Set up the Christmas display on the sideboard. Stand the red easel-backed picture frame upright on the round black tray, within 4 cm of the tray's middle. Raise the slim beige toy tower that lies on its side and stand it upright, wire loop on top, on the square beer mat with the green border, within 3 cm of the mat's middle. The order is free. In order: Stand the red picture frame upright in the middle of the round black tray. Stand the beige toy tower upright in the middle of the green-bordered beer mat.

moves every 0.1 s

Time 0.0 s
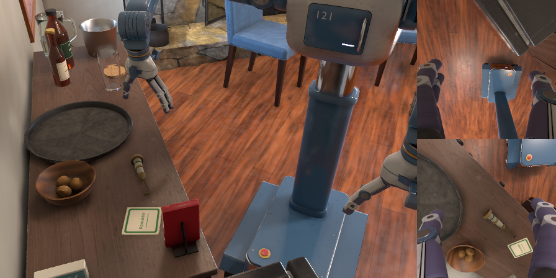C536 R454646497503600509590501456126t500425646i512574647m488574647e469573575 L581627365500600500410500544126t500575645i512426647m488426647e615532435

R503497515501500499500t500501500i500499500m500499500 L501499503
R502492510500499500500t500512500i500488500m500488500 L500498501
R507498507500496500500
R508497499500491501500t500511499i500489499m500489499
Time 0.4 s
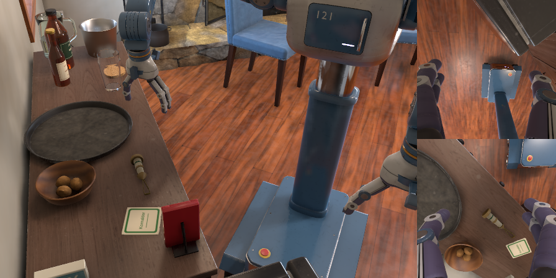C536 R455645495502600509591502459109t500436646i512563647m488563647e469560571 L580627364500600500410500544126t500575645i512426647m488426647e615533435

R508498492501487501500t500507499i500490499m500490499 L501498503
R509498485502483502500t500506500i500489500m500489500
R511498481503481502500t500506500i500488500m500488500
R511498478503480503500t500506500i500488500m500488500
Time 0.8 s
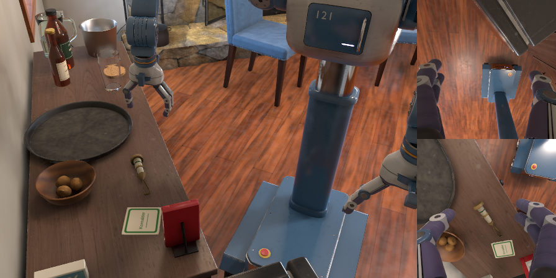C536 R458644486496599512598506483089t500444646i512550647m488550647e474537550 L580627365500600500410500544126t500575645i512426647m488426647e615532435

R511499477503481503500t500507500i500488500m500488500
R510499477502481502500t500508500i500488500m500488500
R509499477502480502500t500509500i500489500m500489500
R509499477502480502500t500509500i500495500m500495500
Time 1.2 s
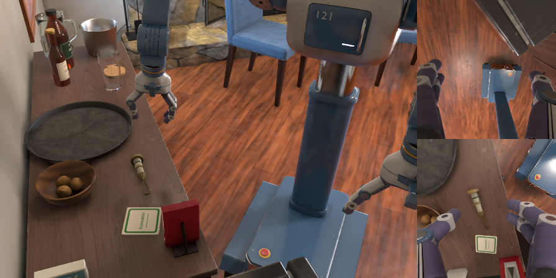C536 R462644475489598514599510511066t500453646i512536647m488536647e484526527 L580627365500600500410500544126t500575645i512426647m488426647e615532435

R510499476503480503500t500509500i500495500m500495500
R510499476503481503500t500509500
R510499476502481503500t500501500i500498500m500498500
R509499476502481503500t500510499i500491499m500491499
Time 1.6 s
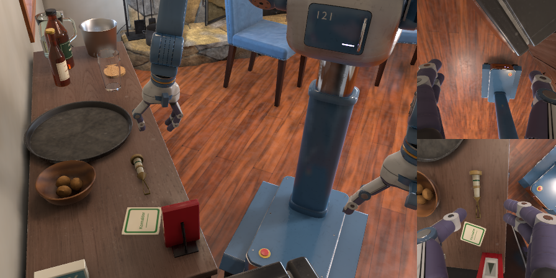C536 R466644463480597514592513538056t500460646i512533647m488533647e496523509 L580627365500600500410500544126t500575645i512426647m488426647e615532435

R509498477502480503500t500505500i500499500m500499500
R509499477503480502500t500510499i500494499m500494499
R509498476503481502500t500501500i500504500m500504500
R509499475503481503500t500499500
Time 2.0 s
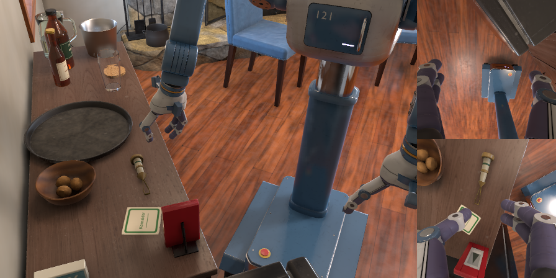C536 R469644453474596512577514562045t500468645i512530646m488530646e507523498 L580627365500600500410500544126t500575645i512426647m488426647e615532435

R509499476502481503500
R509499476502481503500
R510499476502481503500
R510498476502481503500
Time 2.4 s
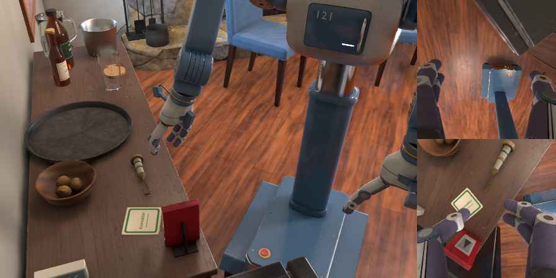C536 R473644443468594508560514579050t500466645i512533646m488533646e517525490 L580627365500600500410500544126t500575645i512426647m488426647e615532435

R509498476503480502500
R509499476503481502500
R509499476503481503500
R510499475502480503500
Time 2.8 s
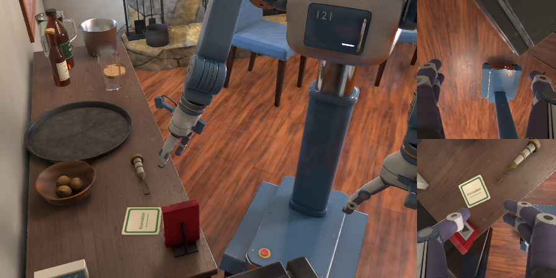C536 R477644431462592502532511594050t500466645i512533646m488533646e524528484 L580627365500600500410500544126t500575645i512426647m488426647e615532435

R510499475502480503500
R510499475502481503500
R510499476503481503500
R510500476503481502500
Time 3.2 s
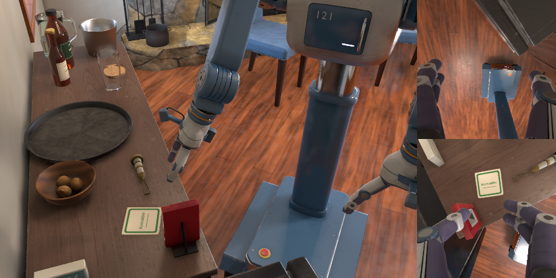C536 R480644420459591495505507600050t500466645i512533646m488533646e530532480 L580627365500600500410500544126t500575645i512426647m488426647e615532435

R510500476503480502500
R509500477502482502500
R509500480502483503500
R507500484501486502500
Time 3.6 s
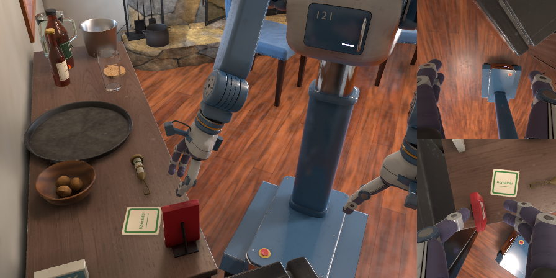C536 R484645410458590488480503598050t500466645i512533646m488533646e533536477 L580627365500600500410500544126t500575645i512426647m488426647e615532435

R507500487501488502500
R505501491501492501500
R503501495500495501500
R502501499500497500500
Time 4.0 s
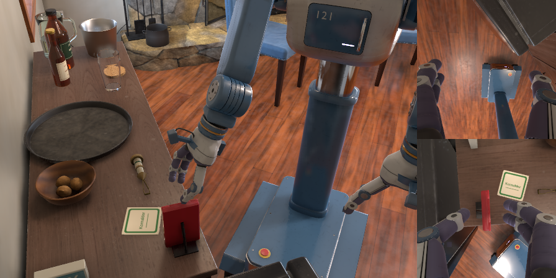C536 R485645406458589485470501595050t500466645i512533646m488533646e534538476 L580627365500600500410500544126t500575645i512426647m488426647e615532435

hold
hold
hold
hold
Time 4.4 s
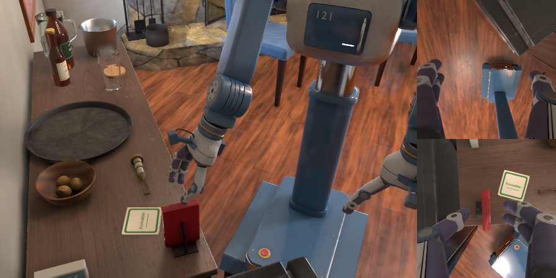C536 R485646406458590485469501595050t500466645i512533646m488533646e534538476 L580627365500600500410500544126t500575645i512426647m488426647e615532435

hold
R502498502
hold
hold
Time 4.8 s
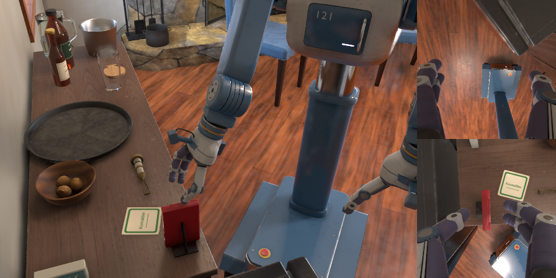C536 R485645406458590485469501595050t500466645i512533646m488533646e534538476 L580627365500600500410500544126t500575645i512426647m488426647e615532435

R502499502t500501500i500499500m500499500
R502505501t500505500i500496500m500496500
R501513500
R501524500501500500500t500505500i500496500m500496500
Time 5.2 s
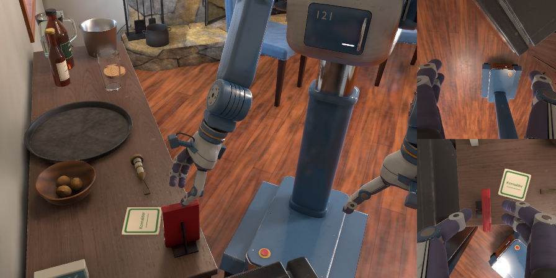C536 R485649405458590485469501595043t500470645i512530646m488530646e533539475 L580627365500600500410500544126t500575645i512426647m488426647e615532435

R501531501t500505500i500496500m500496500
R501532502501500500500t500505500i500496500m500496500
R501527503t500505500i500496500m500496500
R502518503t500505500i500496500m500496500
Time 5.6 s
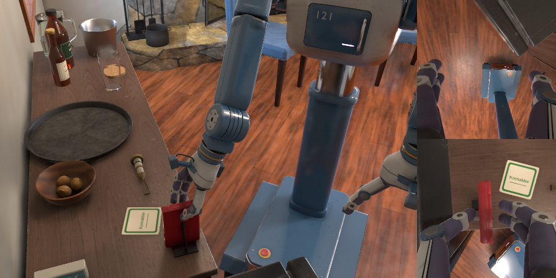C536 R485662406458590487469499595033t500476645i512526646m488526646e530549471 L580627365500600500410500544126t500575645i512426647m488426647e615532435

R502510502t500505500i500496500m500496500
R502504502t500505500i500496500m500496500
Rt500504500i500496500m500496500
Rt500504500i500496500m500496500
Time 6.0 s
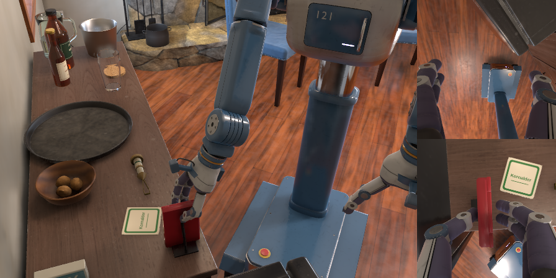C536 R485664406458590487469500595023t500481645i512521646m488521646e530551471 L580627365500600500410500544126t500575645i512426647m488426647e615532435

Rt500504500i500496500m500496500
Rt500504500i500501500m500501500
Rt500504500
Rt500504500
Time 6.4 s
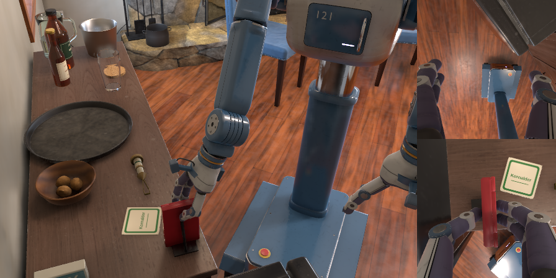C536 R485664406458590487469500595018t500486645i512521646m488521646e530551471 L580627365500600500410500544126t500575645i512426647m488426647e615532435

Rt500505500
Rt500505500
Rt500505500
Rt500505500
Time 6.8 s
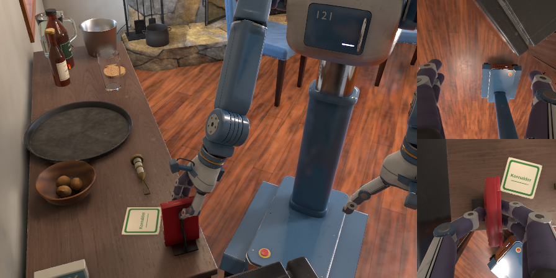C536 R485664406458590487469500595013t500491645i512522646m488521646e530551471 L580627365500600500410500544126t500575645i512426647m488426647e615532435

Rt500503499i500498500m500498500
Rt500508496i500492498m500493498
Rt500513492i500487496m500488496
Rt500514492i500487496m500487496
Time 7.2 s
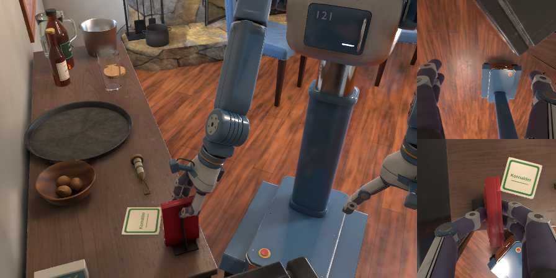C536 R485664406458590487469500595009t500494644i512520646m488520646e530551471 L580627365500600500410500544126t500575645i512426647m488426647e615532435

Rt500514492i500487496m500487496
hold
hold
R501491503t500514493
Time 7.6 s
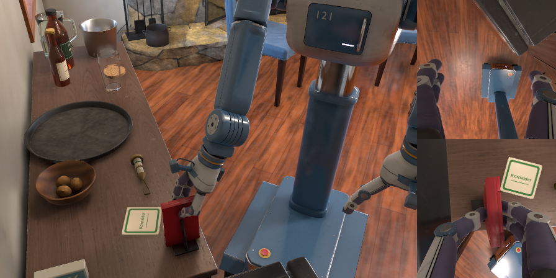C536 R485664406458590487469500595008t500494644i512520646m488519646e530551471 L580627365500600500410500544126t500575645i512426647m488426647e615532435

R499482504500501500500
R494469511500506500500
R487462521500510500500
R478464532500513500500
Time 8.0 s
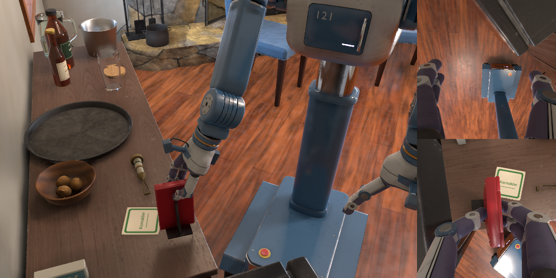C536 R482653409458590490476500597009t500494644i512520646m488519646e530542474 L580627365500600500410500544126t500575645i512426647m488426647e615532435

R471475540500515500500
R467486544500515500500
R465492546501515500500
R464496547501515501500
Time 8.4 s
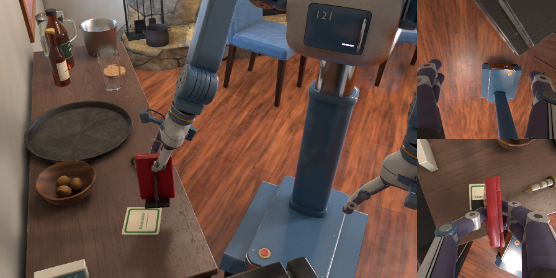C536 R467646428458591500499500600009t500494644i512520646m488519646e520533482 L580627365500600500410500544126t500575645i512426647m488426647e615532435

R464498548501515501500
R464499549501516501500
R464499550501516501500
R463499550501516501500
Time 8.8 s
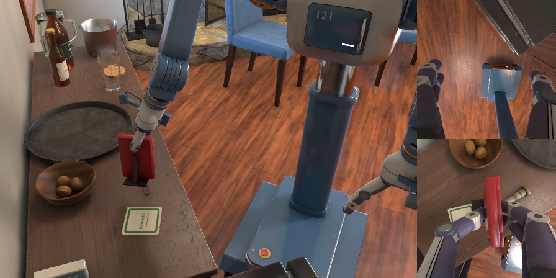C536 R452646447459591509520499598009t500494644i512520646m488519646e504531492 L580627365500600500410500544126t500575645i512426647m488426647e615532435

R464499548501515501500
R463499550502516501500
R464498550502516501500
R464498550502516501500
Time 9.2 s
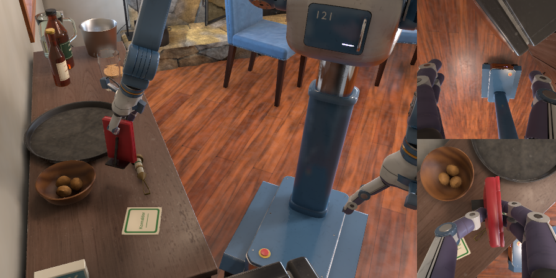C536 R439647463462591518538498592009t500494644i512520646m488519646e489533506 L580627365500600500410500544126t500575645i512426647m488426647e615532435

R464498551501515501500
R463498552501516501500
R463497552502516501500
R464497551502516501500
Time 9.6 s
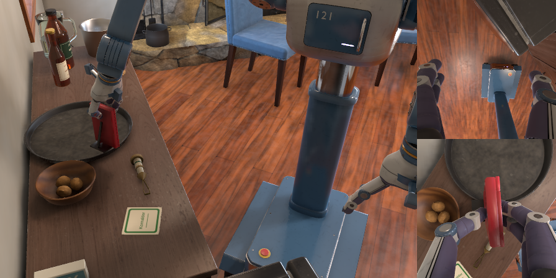C536 R424647481467591525557498582009t500494644i512520646m488519646e477538522 L580627365500600500410500544126t500575645i512426647m488426647e615532435

R464497552502516501500 L502499502
R464497552502516501500
R464497553502516501500
R464499553502516500500
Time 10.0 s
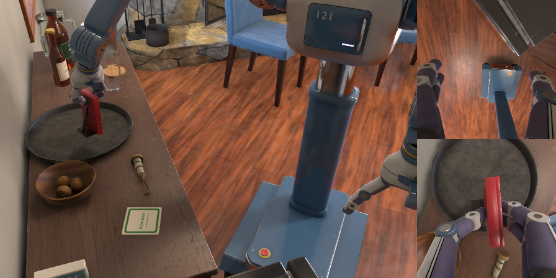C536 R408647502474591534575497566008t500494644i512520646m488519646e470546535 L580627365500600500410500544126t500575645i512426647m488426647e615533435

R466503551502515500500
R471509545501514501500
R478515536501512502500t500513493
R485519526501510501500
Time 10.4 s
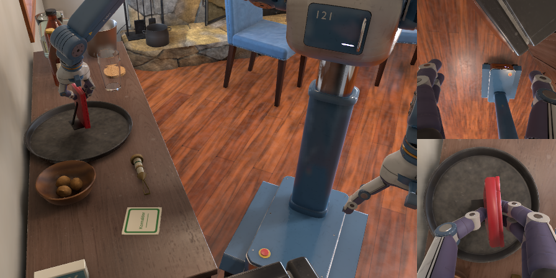C536 R395653517481590538586496551009t500494644i512520646m488519646e467555537 L580627365500600500410500544126t500575645i512426647m488426647e615532435

R493519517501507501500
R499515510
R503508507501501501500
R504501506
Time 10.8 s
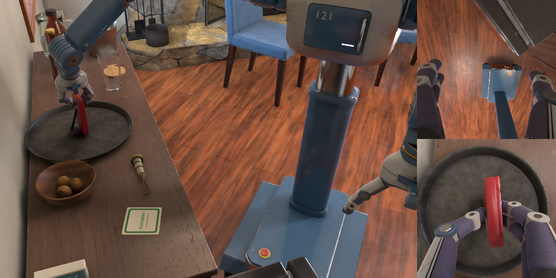C536 R393660519483590540588496547009t500494644i512519646m488519646e466562532 L580627365500600500410500544126t500575645i512426647m488426647e615532435

hold
hold
hold
R504497506
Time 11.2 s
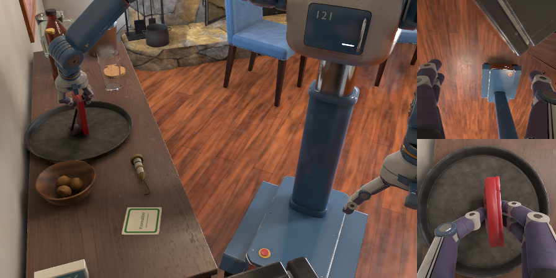C536 R393660519482590540588496547009t500494644i512519646m488519646e466562531 L580627365500600500410500544126t500575645i512426647m488426647e615532435

R505498506
R505499506
R504500505
R504500505
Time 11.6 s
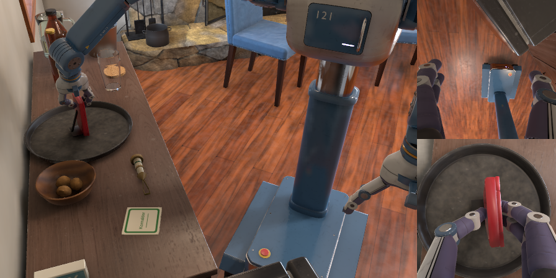C536 R394662519483590540588496547009t500494644i512519646m488519646e466563531 L580627365500600500410500544126t500575645i512426647m488426647e615533435

R504501505
R504502506
R504502506
R505495506
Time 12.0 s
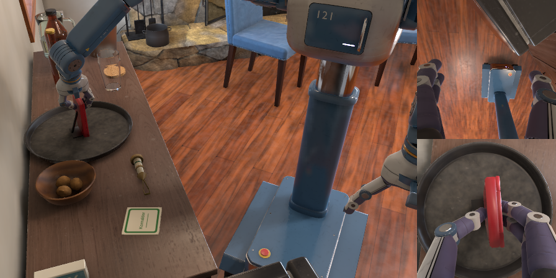C536 R394663519482590540588496547008t500494644i512519646m488519646e466565529 L581626365500600500410500544126t500575645i512426647m488426647e615532435

R504495506
hold
Rt500512494i500487495
hold
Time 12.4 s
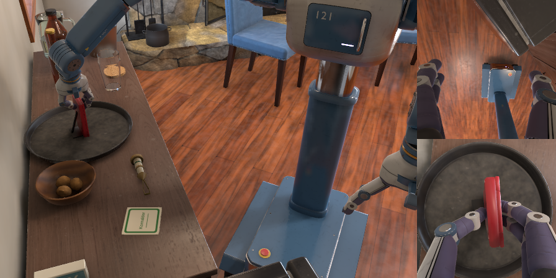C536 R393663519483590540588496547009t500493644i512519646m488519646e466564530 L580627365500600500410500544126t500575645i512426647m488426647e615533435

hold
R504495507t500508497i500492498m500493498
Rt500502500i500499500m500499500
R504493506t500499500i500502500m500502500
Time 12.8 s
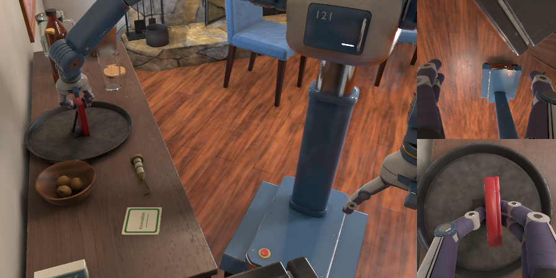C536 R393663519483590540588496547010t500492645i512520646m488520646e466564530 L580627365500600500410500544126t500575645i512426647m488426647e615532435

R505491505t500497499i500504500m500504500
R505486505t500489499i500508500m500508500
R505478505t500471499i500521500m500521500
R509465502500502500500t500474500i500516500m500517500
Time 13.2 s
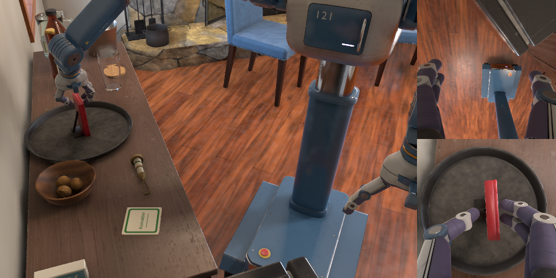C536 R394657519482590540588496547041t500474645i512533647m488533647e466561532 L580627365500600500410500544126t500575645i512426647m488426647e615533435

R515459496t500482500i500508500m500508500
R527472484500503501500t500494501
R538493473501504501500t500498501i500498500
R543508467501504501500
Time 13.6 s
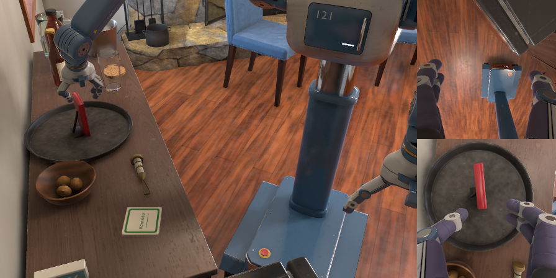C536 R405649509483590540590498544056t500463646i512537646m488537646e468552534 L581626365500600500410500544126t500575645i512426647m488426647e615533435

R544513465500504500500
R543515466500504500500
R544516465499504500500
R543515465499504500500
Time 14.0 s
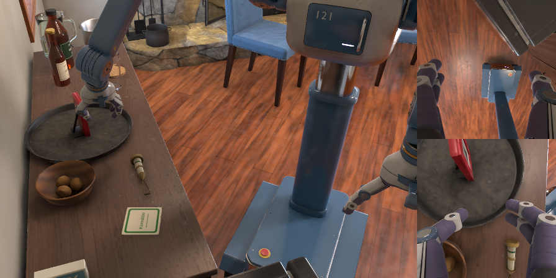C536 R422656493484590540592499540056t500463646i512536646m488537646e473548521 L580627365500600500410500544126t500575645i512426647m488426647e615532435

R543515464499504500500
R542515464499503500500
R541517464499503501500
R537516467498503501500
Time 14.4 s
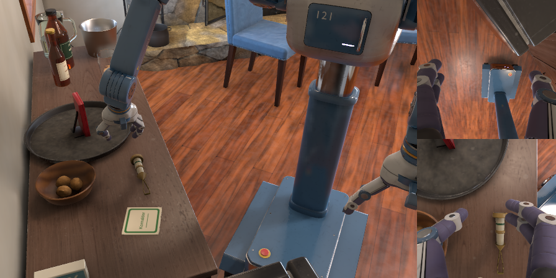C536 R437662479484590541593500536056t500463646i512536646m488537646e481549504 L580627365500600500410500544126t500575645i512426647m488426647e615532435

R534516471498503500500
R528515477
R521513483499502500500
R512510491
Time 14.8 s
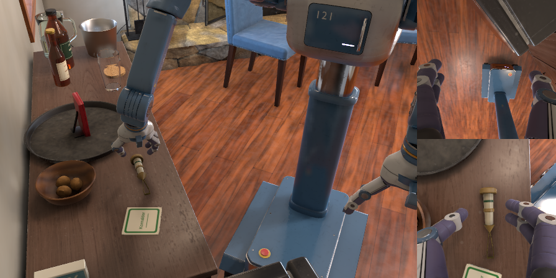C536 R449669467485590540594501533056t500463646i512536646m488537646e489553492 L580627365500600500410500544126t500575645i512426647m488426647e615532435

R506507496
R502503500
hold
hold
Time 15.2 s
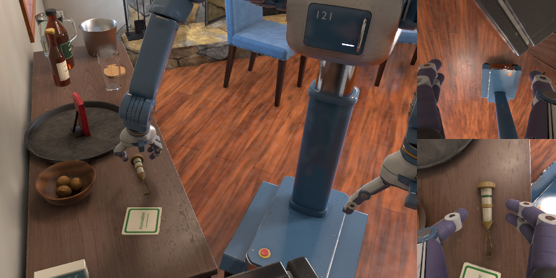C536 R450671466486591540594501533056t500463646i512536646m488537646e490555490 L580627365500600500410500544126t500575645i512426647m488426647e615532435

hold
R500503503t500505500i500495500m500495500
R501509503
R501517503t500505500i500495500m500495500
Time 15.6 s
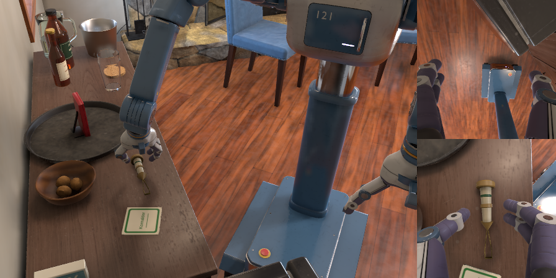C536 R450674466486591540594500533049t500467646i512532646m488533646e490556490 L580627365500600500410500544126t500575645i512426647m488426647e615532435

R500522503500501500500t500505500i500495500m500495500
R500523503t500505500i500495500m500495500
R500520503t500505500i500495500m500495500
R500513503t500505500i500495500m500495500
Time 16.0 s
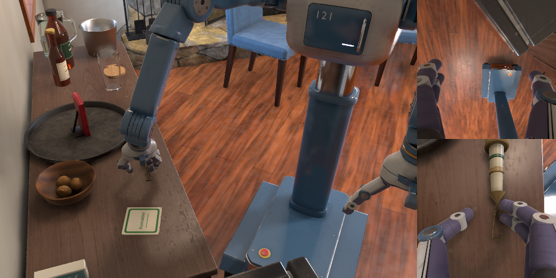C536 R450683466487591540595500532038t500472646i512527646m488528646e491565487 L580627365500600500410500544126t500575645i512426647m488426647e615532435

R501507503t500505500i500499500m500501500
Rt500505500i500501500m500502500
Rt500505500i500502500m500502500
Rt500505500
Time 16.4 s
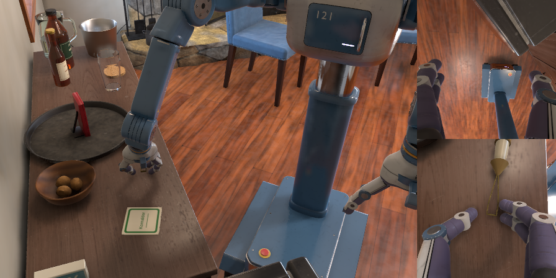C536 R450685466487591540595500532032t500478646i512527646m488528647e491567487 L580627365500600500410500544126t500575645i512426647m488426647e615532435

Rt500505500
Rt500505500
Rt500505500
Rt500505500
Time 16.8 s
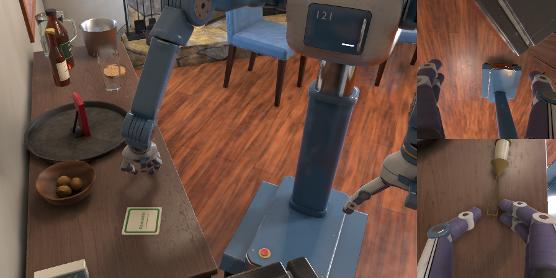C536 R450685466487591540595500532026t500484646i512527646m488528647e491567487 L580627365500600500410500544126t500575645i512426647m488426647e615532435

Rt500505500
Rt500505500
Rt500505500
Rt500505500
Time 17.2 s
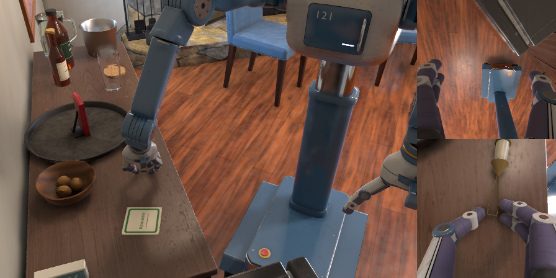C536 R450685466487591540595500532021t500490646i512527646m488528647e491567487 L580627365500600500410500544126t500575645i512426647m488426647e615532435

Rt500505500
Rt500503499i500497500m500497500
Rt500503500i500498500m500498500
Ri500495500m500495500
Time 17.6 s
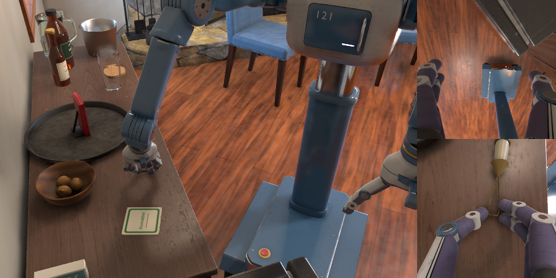C536 R450685466487591540595500532015t500494646i512526647m488527646e491567487 L580627365500600500410500544126t500575645i512426647m488426647e615532435

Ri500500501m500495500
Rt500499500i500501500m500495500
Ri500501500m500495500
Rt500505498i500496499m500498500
